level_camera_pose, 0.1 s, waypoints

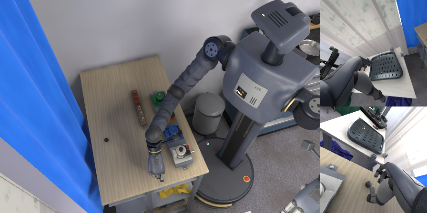R -2 1169 429, 0 100 1, 13 1 -99, 19, tips 16 23 106, 17 70 107, 7 44 74, -10 40 66, -21 39 60. L 405 799 190, 0 100 0, 75 0 66, 96, tips 15 12 123, 21 -106 124, 4 -106 125, -13 -107 122, -28 -104 102. Base. Camera 1199, 0 82 57, 100 0 0
R500792357500600501513501401019t500500500i500500500m500500500r500500500l500500500 L601700297500600500575500566096t500500500i500500500m500500500r500500500l500500500 B500500500

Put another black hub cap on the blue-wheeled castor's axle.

R499795357500600501513501401019m500500499l500500499 L602700297
